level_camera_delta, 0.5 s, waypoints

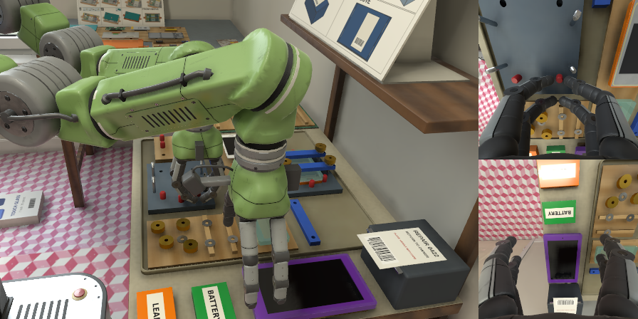R 37 392 403, 1 100 0, -21 0 98, 126, tips 18 -74 147, 18 74 147, -18 74 147, -18 -74 147. L -58 474 648, 1 100 0, 98 -1 17, 14, tips 18 16 146, 18 -14 145, -18 -9 143, -18 9 143. Base. Camera 512, 3 52 85, 100 -5 0

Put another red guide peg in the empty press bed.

R500500500 L474463548500500500505t500502501i500497501m500491503r500509503 B500500500
